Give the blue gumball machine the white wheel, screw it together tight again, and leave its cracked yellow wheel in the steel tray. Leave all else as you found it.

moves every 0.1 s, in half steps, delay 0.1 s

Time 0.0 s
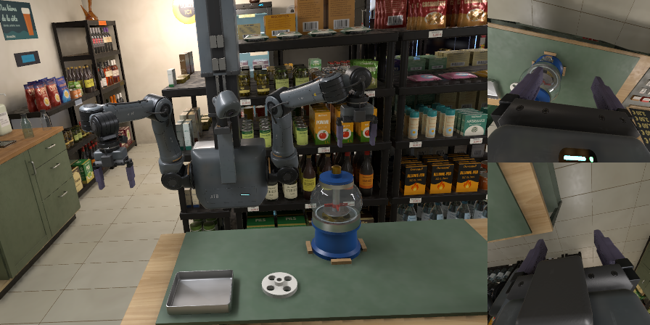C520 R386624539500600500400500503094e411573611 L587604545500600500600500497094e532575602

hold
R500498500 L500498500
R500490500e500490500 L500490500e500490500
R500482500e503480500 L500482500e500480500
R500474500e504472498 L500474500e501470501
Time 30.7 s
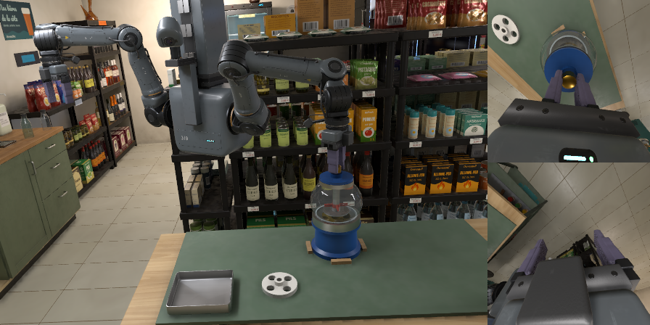C520 R329558592500600500414500552094e386507642 L564612513500600500552500586027e494527541

L500500500500390500500
L500500500500390500500e509476525
L500500500500392500500
L500500500500390500500
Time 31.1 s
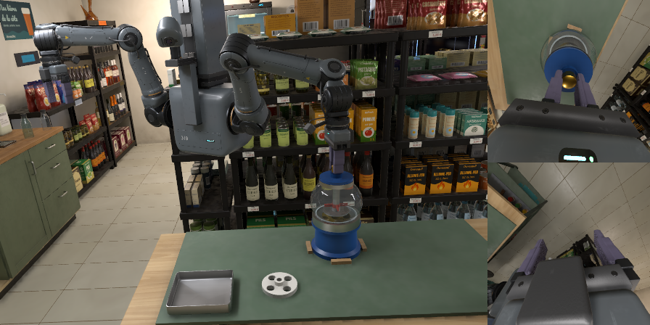C520 R329558592500600500414500552094e386507641 L564612513499600500482500598027e496523545

L500500500500390500500e512478528
L500500500500390500500
L500500500500392500500
L500500500500392500500e514482529
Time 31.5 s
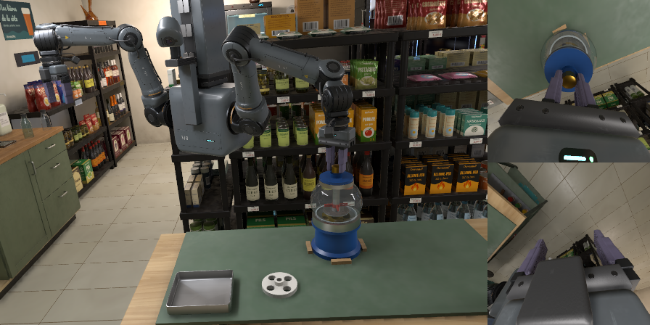C520 R329558592500600500414500552094e386507641 L564612513499600500415500552027e499518551

L500500500500390500500
L500500500500390500500
L500500500500390500500
L500500500500390500500e507492512
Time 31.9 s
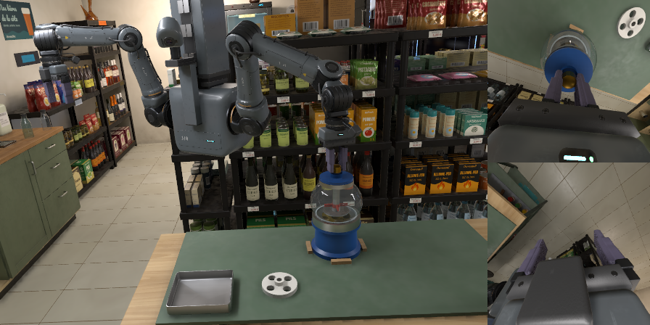C520 R329558592500600500414500552094e386507642 L564612513500600499407499462027e502514558

L500500500500392500500e501498501
L500500500501392499500e500498500
L500500500501390499500e499500499
L500500500500390500500
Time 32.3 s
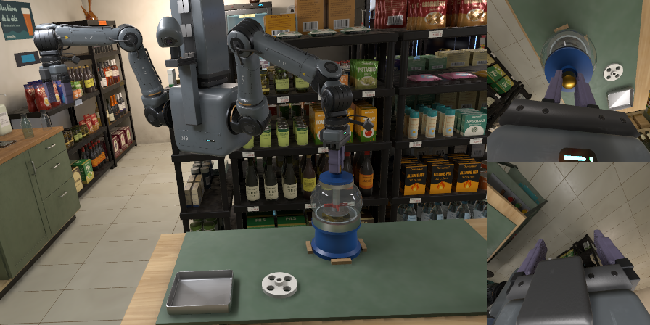C520 R329558592500600500414500552094e386507641 L564612513500600500465500406027e503513559

L500500500500390500500e500500500
L500500500500390500500e497502497
L500500500500390500500e499502499
L500500500500392500500e497502494
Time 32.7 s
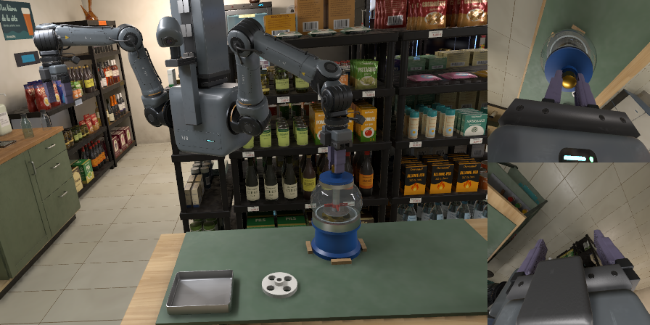C520 R329558592500600500414500552094e386507642 L564612513500600500547500412027e503513559

L500500500500392500500
L500500500500390500500
L500500500500398500510
L500500500500436500500
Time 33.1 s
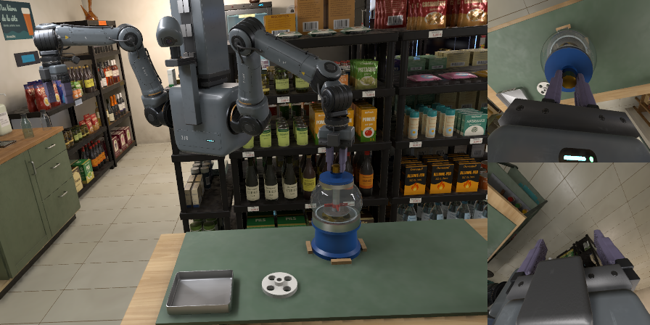C520 R329558592500600500414500552094e387507641 L564612513500600500597500474027e505511562

hold
hold
hold
L500500500500500500500
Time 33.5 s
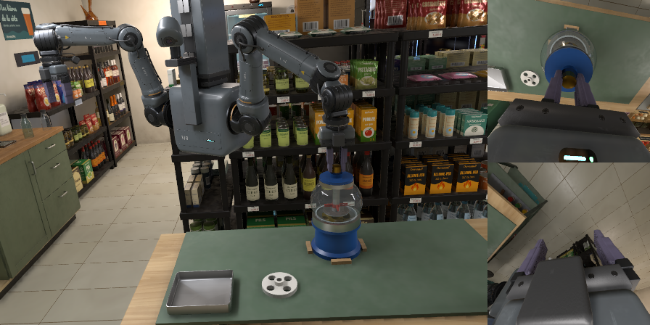C520 R329558592500600500414500552094e387507641 L564612513500600500600500493034e506511563

hold
hold
L500500500500546500500
L500500500500594500500
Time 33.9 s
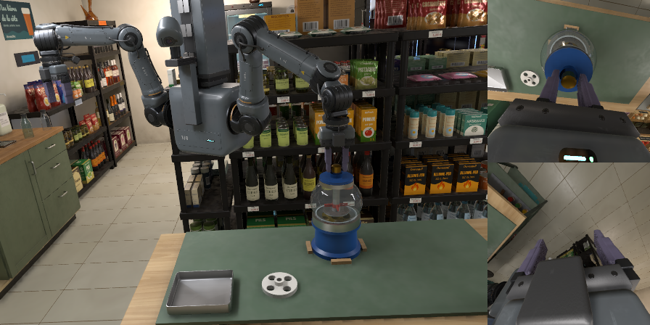C520 R329558592500600500414500552094e386507641 L564612513500600500598500479037e505512562

L500500500500608500500
L501500499500608500500
L501500499500610500500
L500500500500610500500
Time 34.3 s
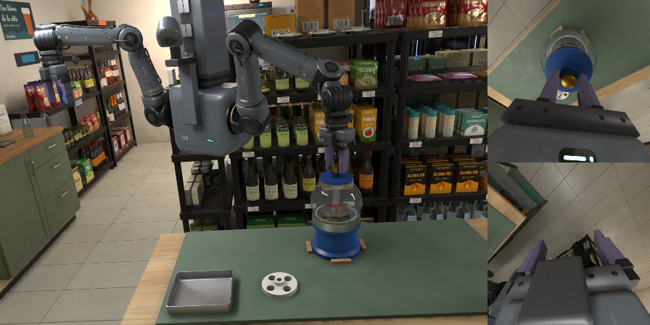C520 R329558592500600500414500552094e386507641 L564612513500600500550500414037e501515555

L500500500500610500500
L500500500500610500500
L500500500500610500500
L500500500500610500500e491518480
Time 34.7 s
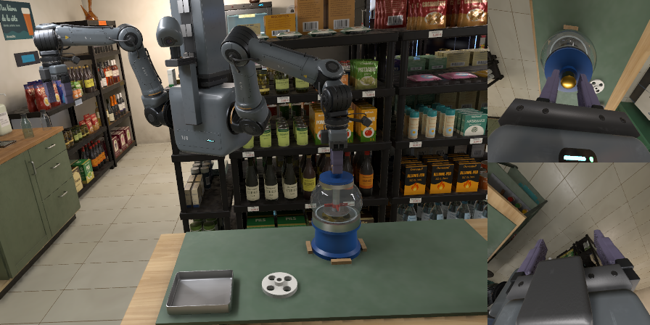C520 R329558592500600500414500552094e387507641 L564612513500600500469500405037e497520549

L500500500500608500500
L500500500501608501500
L500500500501610501500
L500500500500610500500
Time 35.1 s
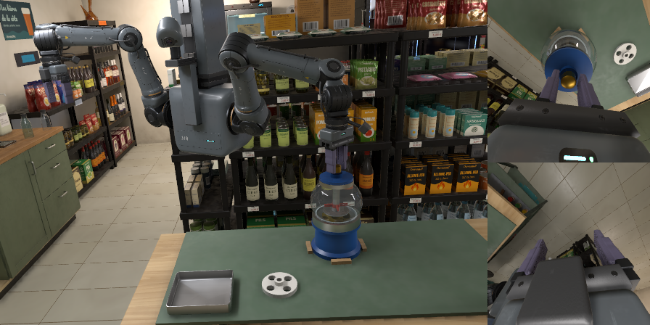C520 R329558592500600500414500552094e386507642 L564612513500600500414500450037e495523545

L500500500500610500500e492518479
L500500500500610500500
L500502500500608500500e498514484
L501502501501608501500e503502497
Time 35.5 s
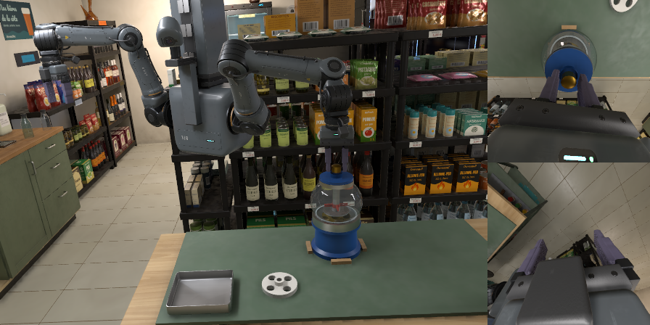C520 R329558592500600500414500552094e386507641 L564612513500600500408500540037e493528539

L500500500501610501500e504498501
L500500500500610500500e502496504
L500500500500610500500
L500500500501610501500e501500501
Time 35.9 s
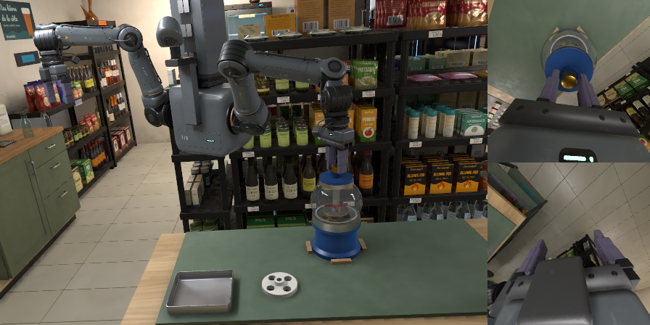C520 R329558592500600500414500552094e386507641 L564612513500600500469500595037e493529539

L500500500501610501500
L500498500499610501500e502496504
L500500500500610500500e500496503
L500500500500600500480
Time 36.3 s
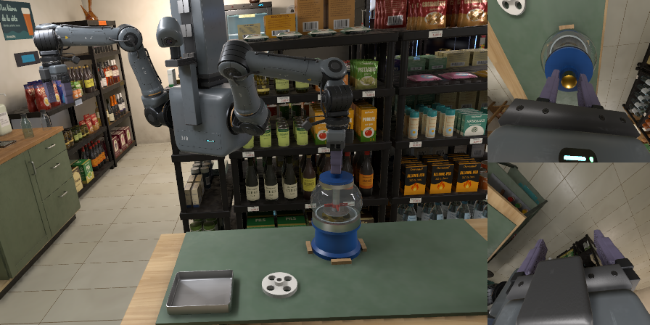C520 R329558592500600500414500552094e386507642 L564612513500600500540500592037e494528539

L500500500500558500500
L501500501500516500500
L500500500
hold
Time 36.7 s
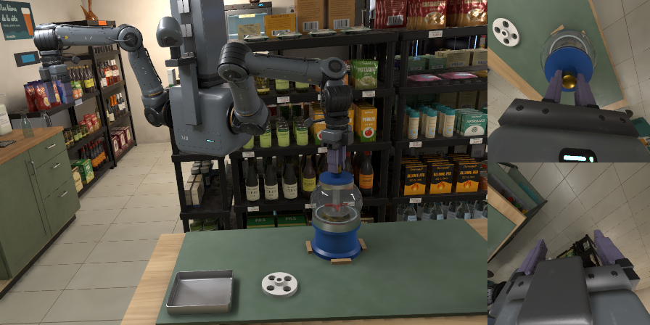C520 R329558592500600500414500552094e386507641 L564612513500600500570500571027e493530538

L500500500500498500500
hold
hold
hold
L500500500500454500500
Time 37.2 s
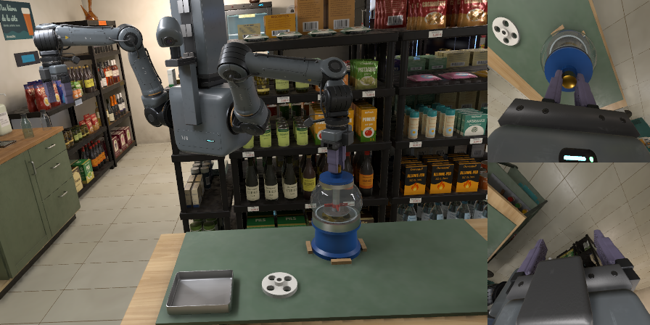C520 R329558592500600500414500552094e386507641 L564612513500600500569500572027e493530538

L500500500500408500500e506480520
L500500500500392500500
L500500500500390500500
L500500500500390500500e508476524
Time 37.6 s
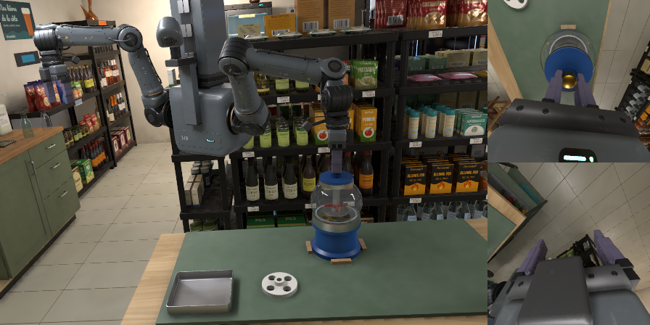C520 R329558592500600500414500552094e386507641 L564612513500600500511500599027e494526541

L500500500500390500500
L500500500500390500500
L500500500499392499500e509478528
L500500500500392500500
